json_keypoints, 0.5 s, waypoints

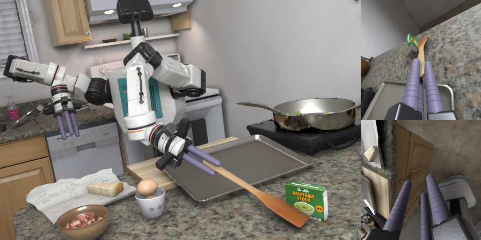R 505 -125 122, 32 30 -90, 28 -94 -22, 40. L 824 495 101, 30 86 -41, 79 -46 -40, 13. Camera 1677 731 424, -92 -33 -21, -31 94 -13
{"right": {"points": [466.1, -161.6, 229.2, 496.4, -97.2, 128.1, 512.8, -153.0, 115.1]}, "left": {"points": [788.3, 391.7, 149.8, 836.9, 487.7, 94.1, 810.7, 502.9, 107.1]}}

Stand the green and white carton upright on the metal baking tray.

{"right": {"points": [466.4, -161.5, 229.2, 496.7, -97.1, 128.1, 513.1, -152.9, 115.0]}, "left": {"points": [716.6, 408.0, 141.9, 774.5, 500.5, 90.2, 754.9, 515.0, 101.1]}}
